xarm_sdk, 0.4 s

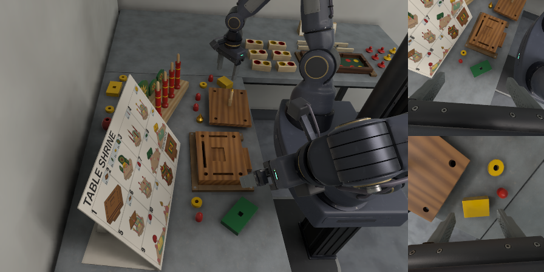R 304 -423 869, 0 0 -100, 60 -80 0, 74. L 333 273 1125, 17 -50 -85, -95 -31 0, 110. Base. Camera 532 621 1587, -11 -69 -72, -99 6 10
right.set_servo_cartesian([303.9, -422.6, 869.3, 179.9, -0.1, 37.2])
right.set_gripper_position(572)
left.set_servo_cartesian([333.0, 273.3, 1124.9, -179.8, -31.5, -71.9])
left.set_gripper_position(850)
base.move(0.0, 0.0, 0.0)

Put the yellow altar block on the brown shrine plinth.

right.set_servo_cartesian([302.0, -423.4, 836.8, 180.0, -0.1, 37.2])
left.set_servo_cartesian([333.1, 273.3, 1125.0, -179.8, -31.5, -71.9])
base.move(-0.2, 0.0, 0.0)
